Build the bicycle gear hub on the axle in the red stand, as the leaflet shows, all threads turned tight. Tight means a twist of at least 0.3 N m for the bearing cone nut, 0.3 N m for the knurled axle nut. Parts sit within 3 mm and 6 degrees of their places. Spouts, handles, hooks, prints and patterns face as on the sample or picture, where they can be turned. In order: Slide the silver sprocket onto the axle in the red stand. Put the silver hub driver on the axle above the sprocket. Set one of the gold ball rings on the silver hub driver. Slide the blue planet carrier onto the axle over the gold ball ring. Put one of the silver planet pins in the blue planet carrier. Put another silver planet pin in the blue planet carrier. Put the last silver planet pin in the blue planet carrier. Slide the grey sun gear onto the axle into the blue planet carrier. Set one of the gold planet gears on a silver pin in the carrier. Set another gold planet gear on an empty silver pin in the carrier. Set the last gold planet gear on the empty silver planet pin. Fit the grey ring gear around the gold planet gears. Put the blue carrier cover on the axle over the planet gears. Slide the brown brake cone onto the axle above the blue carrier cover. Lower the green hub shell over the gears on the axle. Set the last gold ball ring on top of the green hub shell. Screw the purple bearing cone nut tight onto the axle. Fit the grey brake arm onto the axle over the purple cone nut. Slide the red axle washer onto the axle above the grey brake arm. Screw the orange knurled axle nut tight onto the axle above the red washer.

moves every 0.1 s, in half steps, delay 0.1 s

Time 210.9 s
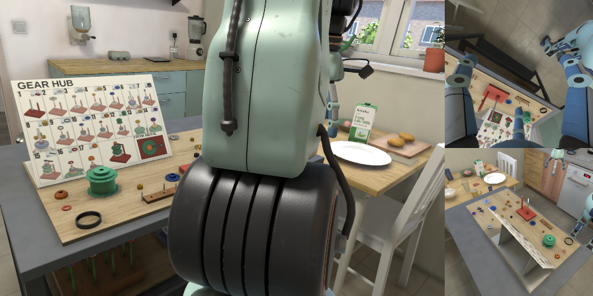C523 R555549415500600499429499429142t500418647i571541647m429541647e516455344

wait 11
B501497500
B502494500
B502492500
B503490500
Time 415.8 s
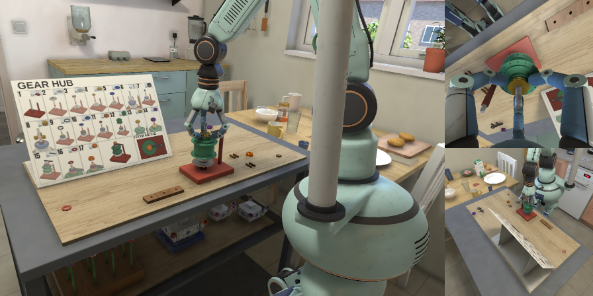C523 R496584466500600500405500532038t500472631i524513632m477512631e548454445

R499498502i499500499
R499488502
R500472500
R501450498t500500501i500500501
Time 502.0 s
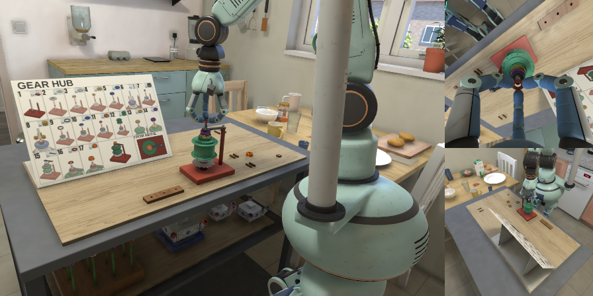C523 R495572465500600500408500539016t500483632i513508632m485508632e556451441

R500510500
hold
hold
Ri495496496
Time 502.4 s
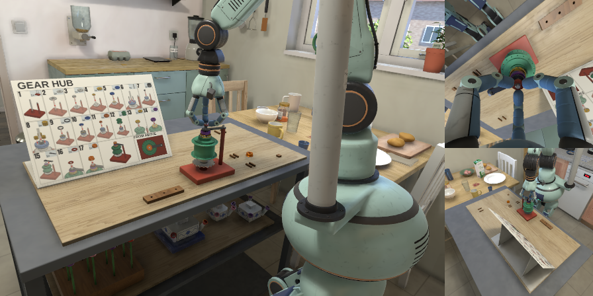C523 R495574465500600500408500539016t500483632i512508632m485508632e555452442

hold
R500508500
R500516500
R500518500
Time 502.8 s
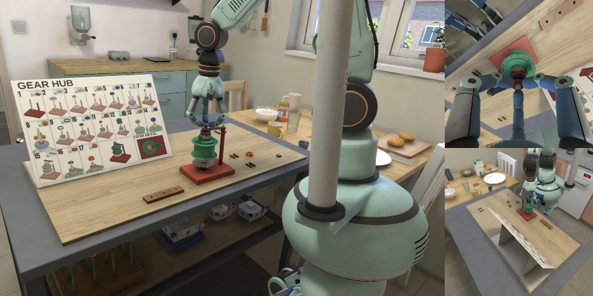C523 R495575465500600500408500539016t500483632i513508632m485508632e555452442

R500514500
R500508500
hold
hold
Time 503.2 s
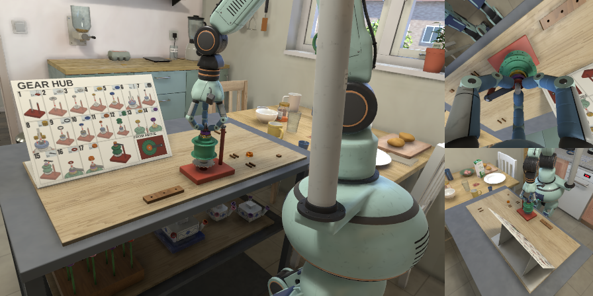C523 R495577465500600500408500539016t500483632i513507632m485508632e553452443

Rt500504498i495496497
Rt500502499i498498499m503498499
Rt500499500i501500500m499500500
Rt500497500i502501500m498501500
Rt500495500i504503500m496503500
Rt500496500i504503500m496503500
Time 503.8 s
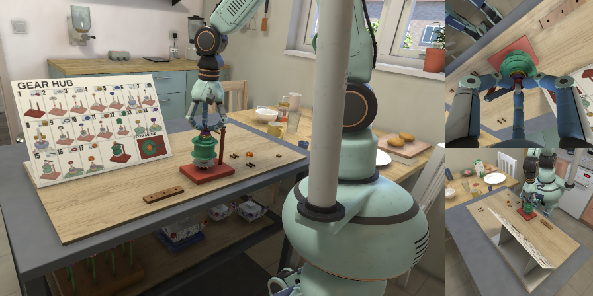C523 R495578465500600500408500539019t500481632i514508632m485508632e552452443

hold
Ri503502500
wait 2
Rm499501501
Rt500500501
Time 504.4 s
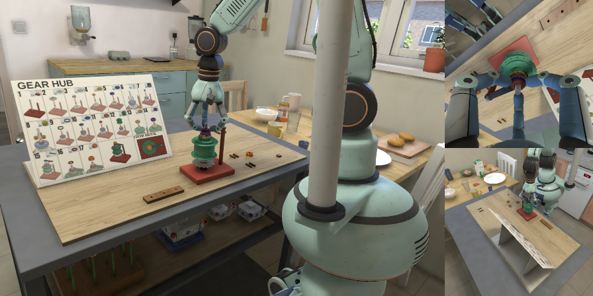C523 R495578465500600500408500539028t500477632i519511632m481511633e552452443

hold
Rt500498500i503501500m498501500
R500490500t500497500i504502501m497502500
R500476500t500497500
R500452500500494500500i502501500
R501426498500484500500
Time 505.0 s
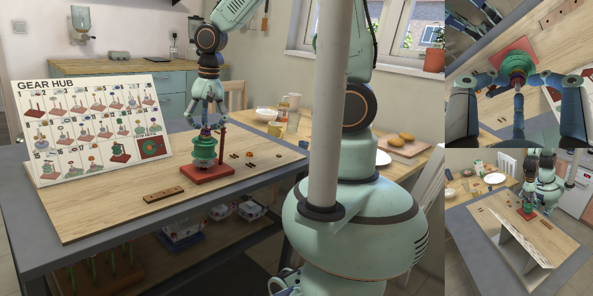C523 R495575465500600500408500540034t500475633i522512633m478513633e554452442

R501404498500478500500
R503392500500472500500
R503398503500472500500
R505410504500474500500
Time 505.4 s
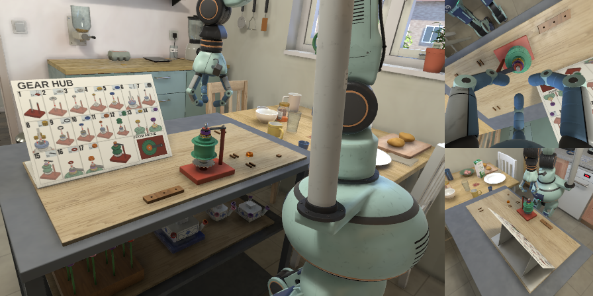C523 R496556465499600500403499525035t500474633i523513632m478513633e566449437

R512440507500480497500
R518476512500486497500
R525522517500484500500
R532558521500480500500
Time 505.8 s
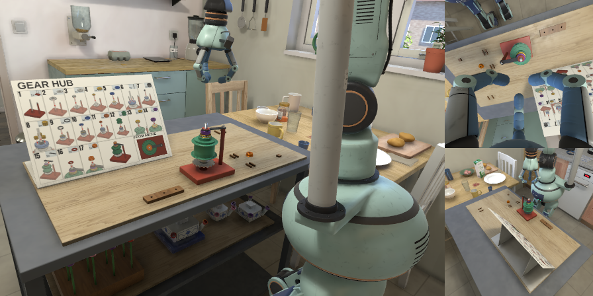C523 R498542467500600500400500510035t500474633i523513632m478513633e573448434

R540580527501476498500
R544592531501472498500
R549590535500470500500
R555588540500468500500
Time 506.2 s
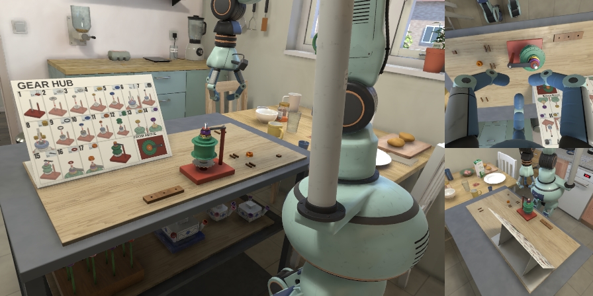C523 R506558472500600500400500492035t500474633i523513632m478513633e570448435

R560580546503470500500
R564576552503470500500
R563570559503470500500
R561564565503470500500
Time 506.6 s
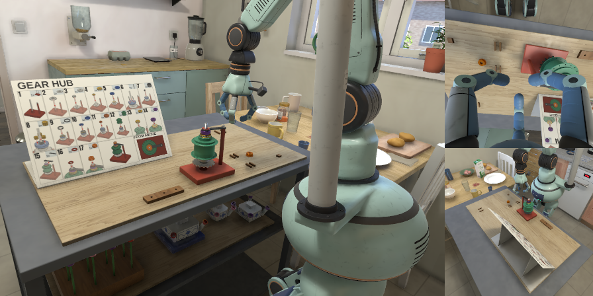C523 R519576482500600499405499469035t500474633i523513632m478513633e563450442

R560564572501470498500
R552562576503470497500
R540562574504472498500
R529564570503472500500
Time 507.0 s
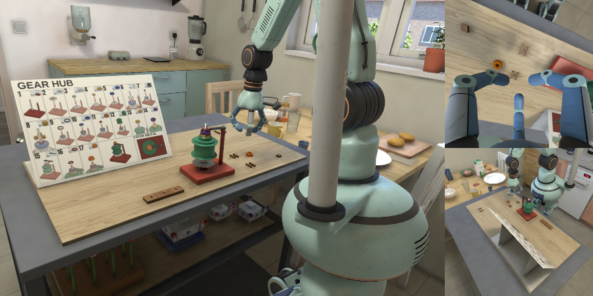C523 R532590497500600499414499448036t500474633i523513632m478513633e556455456

R518552554501478498500
R509534533501488498500
R503518515503494500500
R501506506
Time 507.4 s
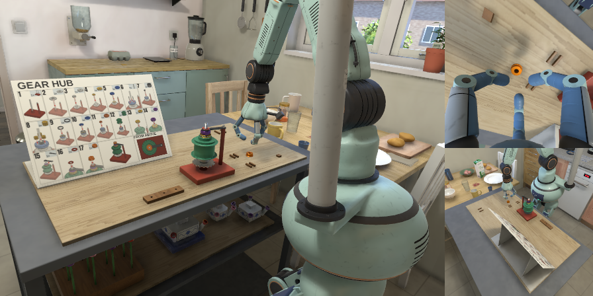C523 R536602508500600499424500435036t500474633i523513632m478513633e552462469

hold
hold
hold
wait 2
R500508500500494500500
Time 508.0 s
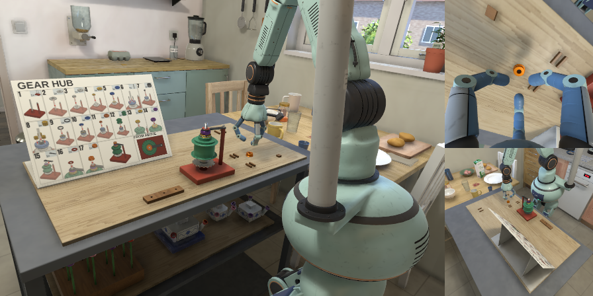C523 R537602509500600500424500435036t500474633i523513632m478513633e552463470

R500520500500488500500
R500534500500480500500
R500544500500476500500
R500542500500478500500
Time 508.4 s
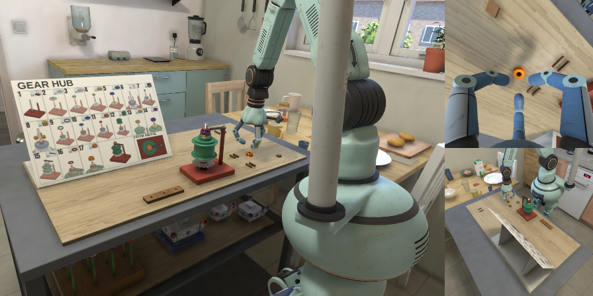C523 R537606509500600500430500428036t500474633i523513632m478513633e551465473

R500534500500484500500
R500526500500492500500
R501520498
hold
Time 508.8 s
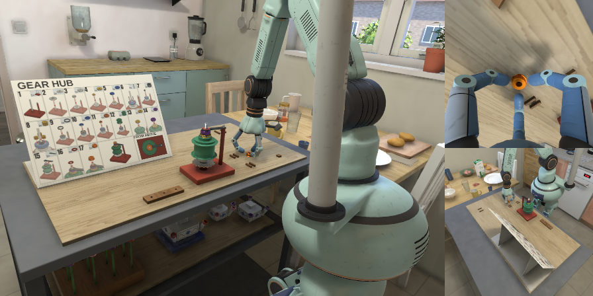C523 R537614509500600500440500420036t500474633i523513632m478513633e548470479

hold
R500500500
Rt500506500i496498500m505497500
hold
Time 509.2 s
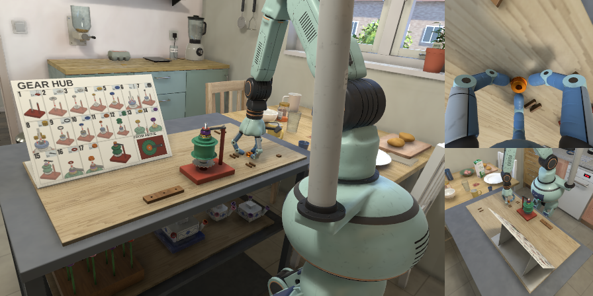C523 R537615509500600500440500420035t500474633i523513632m478513633e547471480

Ri496498500
Rt500503500i496498500m505497500
Rt500503500i496498500m505497500
Rt500503500i496498500
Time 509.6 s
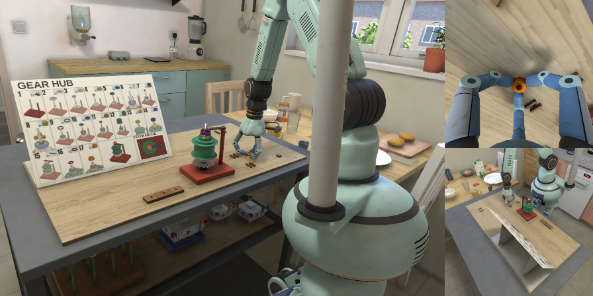C523 R537615509500600500440500420023t500480633i518510632m483510633e547471480

Rt500499499i498499500m500500499
Rt500502497i496497497m505497496
Rt500506496i491495494m510494493
hold
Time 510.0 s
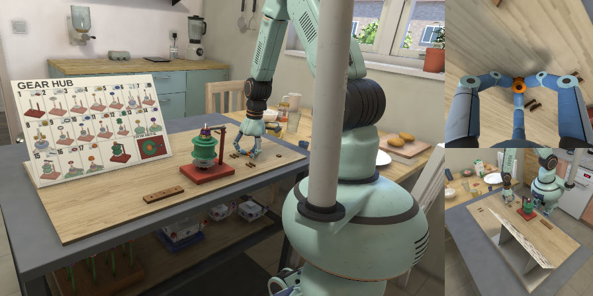C523 R537615509500600500440500420022t500480632i517509633m484509633e547471480

hold
Rt500506496
hold
hold
R500488500500498500500
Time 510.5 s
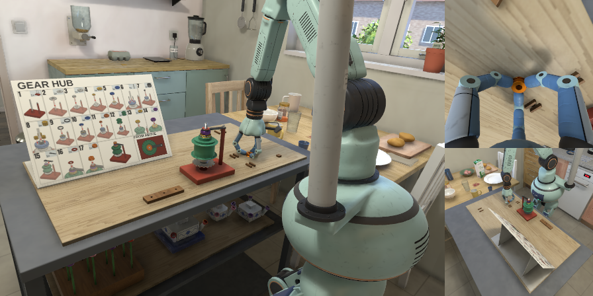C523 R537616509500600500440500420021t500481632i516509633m484509633e547471480

R498472499500494500500
R488456493500482500500
R477446487500470500500
R468444482500464500500
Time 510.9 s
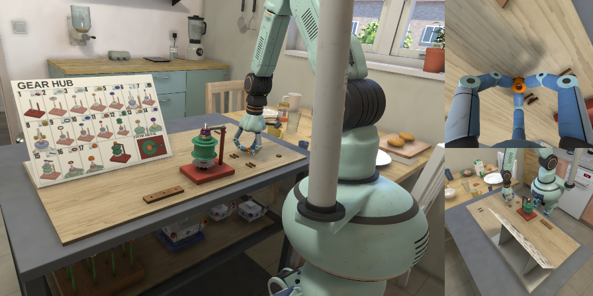C523 R536610508500600500445500416021t500481632i516509633m484509633e549467476

R462446477500464500500
R459448474500464500500
R459450474500462500500
R459452474500464500500
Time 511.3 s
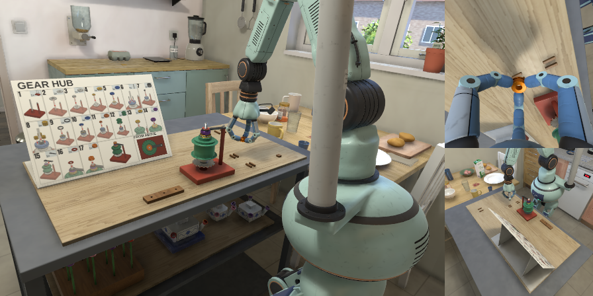C523 R528598503500600500470500405021t500481632i516509633m484509633e551460464

R460452473497464500500
R461450468497464500500
R461450468500464500500t500506497i492495494
R462452467500464500500i491494493m510494493
